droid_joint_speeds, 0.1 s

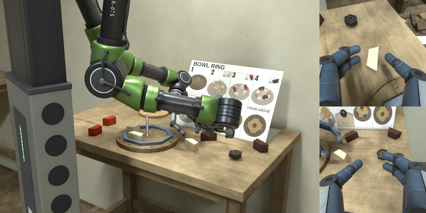R joints 38 -18 97 59 -106 4, 403 -221 131, 71 42 -57, 50 -86 0, 38, tips 0 -28 145, 12 27 146, -12 27 146. L joints -12 14 55 46 -108 -15, 423 -41 71, -3 -79 -62, -100 8 -4, 46, tips 0 32 145, 12 -31 146, -12 -31 146. Torso joints 807. Base. Camera -431 -1092 600, 54 79 -31, 83 -56 0

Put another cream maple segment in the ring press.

[0.00, 0.00, 0.00, 0.00, 0.00, 0.00, 0.70, 0.000, 0.000, 0.000, 0.000, 0.000, 0.000, 0.000, 0.000, 0.000, -0.09, 0.16, -0.47, -0.01, 0.28, -0.17, 0.63, 0.000, 0.000, 0.000, 0.000, 0.000, 0.000, 0.000, 0.000, 0.000, 0.000, 0.000, 0.000, 0.00]
